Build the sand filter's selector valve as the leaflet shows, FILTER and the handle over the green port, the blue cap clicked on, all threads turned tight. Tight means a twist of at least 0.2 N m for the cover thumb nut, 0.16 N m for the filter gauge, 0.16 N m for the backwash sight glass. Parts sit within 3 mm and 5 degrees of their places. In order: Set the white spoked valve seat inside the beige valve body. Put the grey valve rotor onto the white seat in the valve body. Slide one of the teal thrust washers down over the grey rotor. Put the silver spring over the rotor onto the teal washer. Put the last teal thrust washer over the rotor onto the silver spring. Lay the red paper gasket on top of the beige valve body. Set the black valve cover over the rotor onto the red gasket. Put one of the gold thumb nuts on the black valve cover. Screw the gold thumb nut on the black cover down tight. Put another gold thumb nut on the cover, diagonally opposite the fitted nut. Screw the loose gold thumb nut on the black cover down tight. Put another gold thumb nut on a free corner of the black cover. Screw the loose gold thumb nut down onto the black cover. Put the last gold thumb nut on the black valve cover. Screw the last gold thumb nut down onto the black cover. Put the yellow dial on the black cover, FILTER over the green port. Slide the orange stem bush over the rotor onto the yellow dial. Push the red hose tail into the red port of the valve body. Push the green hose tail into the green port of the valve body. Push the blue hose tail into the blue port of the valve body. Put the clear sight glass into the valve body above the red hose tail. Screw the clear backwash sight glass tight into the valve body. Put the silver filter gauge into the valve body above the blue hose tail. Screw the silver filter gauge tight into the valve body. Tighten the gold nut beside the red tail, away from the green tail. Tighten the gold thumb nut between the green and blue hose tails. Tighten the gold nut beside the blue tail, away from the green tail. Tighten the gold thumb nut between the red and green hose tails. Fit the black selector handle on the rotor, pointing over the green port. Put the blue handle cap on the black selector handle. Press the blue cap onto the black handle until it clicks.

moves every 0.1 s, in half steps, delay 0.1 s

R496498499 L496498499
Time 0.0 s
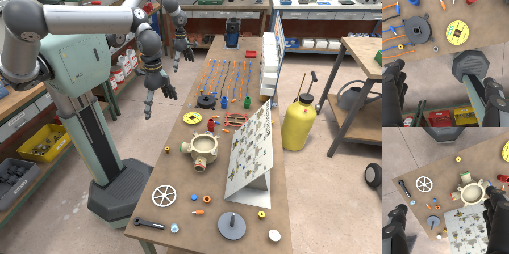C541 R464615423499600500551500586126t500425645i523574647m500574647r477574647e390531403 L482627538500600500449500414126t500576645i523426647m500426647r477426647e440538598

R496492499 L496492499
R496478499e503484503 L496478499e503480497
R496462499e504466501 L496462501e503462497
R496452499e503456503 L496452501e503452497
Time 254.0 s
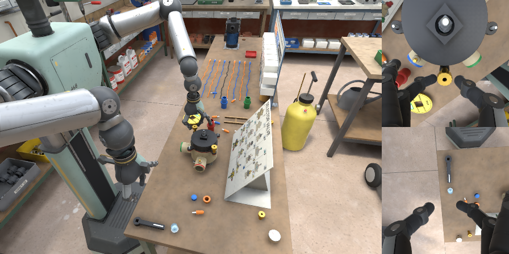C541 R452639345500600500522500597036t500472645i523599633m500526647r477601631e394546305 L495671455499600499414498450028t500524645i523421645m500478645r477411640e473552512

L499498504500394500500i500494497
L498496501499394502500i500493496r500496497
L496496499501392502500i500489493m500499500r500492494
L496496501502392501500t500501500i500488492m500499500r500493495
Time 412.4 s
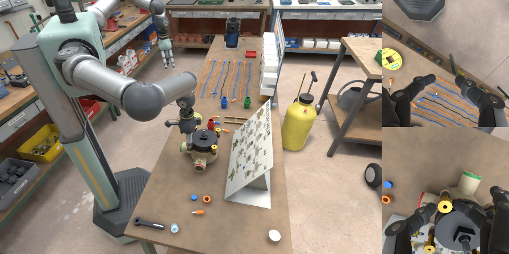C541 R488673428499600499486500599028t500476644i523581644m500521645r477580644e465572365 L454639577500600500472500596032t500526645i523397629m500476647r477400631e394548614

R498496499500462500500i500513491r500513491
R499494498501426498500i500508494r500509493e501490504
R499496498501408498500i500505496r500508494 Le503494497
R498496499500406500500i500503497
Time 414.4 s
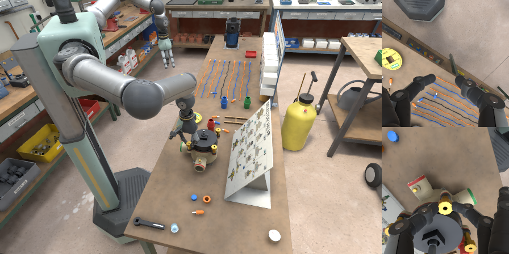C541 R488673427499600500423500564018t500481643i523590639m500517645r477590639e465571365 L454639577500600500472500596032t500526645i523397629m500476647r477400631e394548614

hold
R498498499i500498501
R498498499500504500500i500499501r500498501
R498498499500522500500r500497501
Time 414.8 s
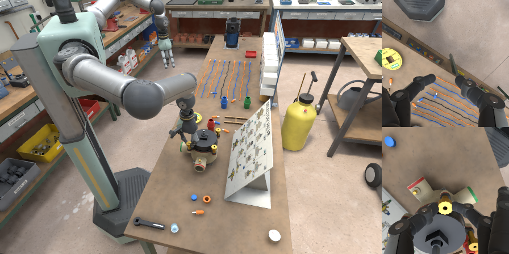C541 R488673427499600499426500568018t500481643i523589640m500517645r477585642e465571365 L454639577500600500472500596032t500526645i523397629m500476647r477400631e394548614

R498498499500542500500i500498501
R498498499499550498500i500499500r500497501
R498498499499548498500r500496502
R498498499500530500500i500498501r500496502
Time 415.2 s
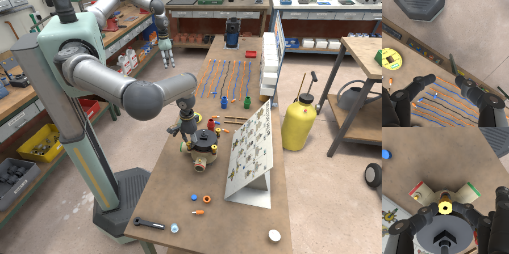C541 R488673427499600499444500583018t500481643i523586642m500517645r477582643e465572365 L454639577500600500472500596032t500526645i523397629m500476647r477400631e394548614

Ri500496502
R498498499500504500500
hold
Rt500521491i500498501m500468484
R498496499t500507498i500501500m500488496
R498496499500502500500t500499500m500500501
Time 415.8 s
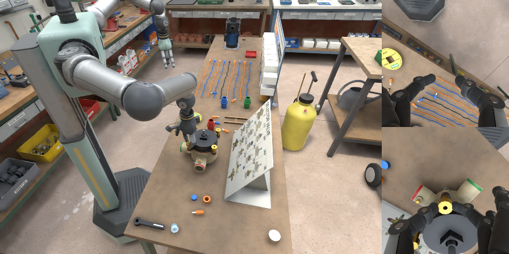C541 R488673427499600499454500589019t500480644i523582643m500517645r477578645e465572365 L454639577500600500472500596032t500526645i523397629m500476647r477400631e394548614

R498496499500500500500m500501500
R498496499t500500499
R498496499501500498500t500500499m500500499
R498496499501498498500t500498499m500501499
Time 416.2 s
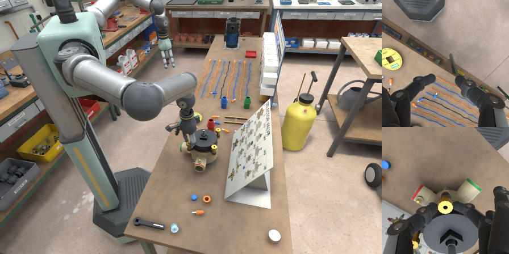C541 R488673427499600499454500589024t500478644i523584643m500520646r477578645e465572365 L454639577500600500472500596032t500526645i523397629m500476647r477400631e394548614

R498496499500498500500t500498500
Rt500498500m500501499
Rt500499500
Rt500501500
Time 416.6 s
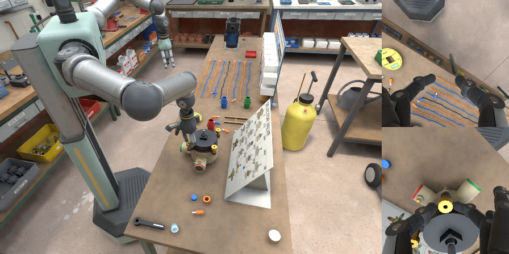C541 R488673427499600499453500588026t500477643i523584643m500521645r477578645e465572365 L454639577500600500472500596032t500526645i523397629m500476647r477400631e394548614

Rt500500501i500503498m500502501r500505498
Rt500493503i500501498m500508503r500503498
Rt500476506i500497501m500522505r500499500
Rt500460504i500492503m500541503r500495502
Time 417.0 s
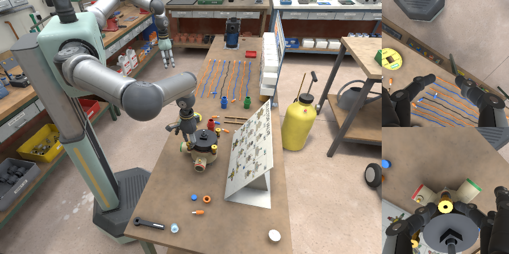C541 R488673427499600499453500588033t500474645i523584642m500525647r477581644e465572365 L454639577500600500472500596032t500526645i523397629m500476647r477400631e394548614

Rt500455499i500490504m500543499r500494502
Rm500530497r500495502
Rt500479495m500518496
Rm500508498
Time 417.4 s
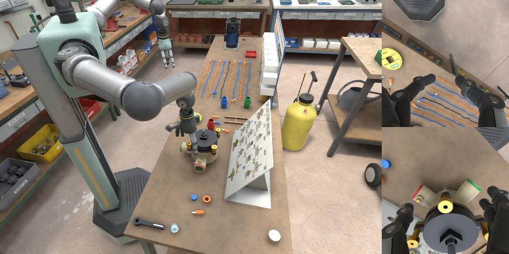C541 R488673427499600499453500588119t500431647i523575646m500568648r477575646e465572365 L454639577500600500472500596032t500526645i523397629m500476647r477400631e394548614

hold
hold
R498478524500498500500t500499500i500499501m500499500r500499500
R500454549500496500500e531472541
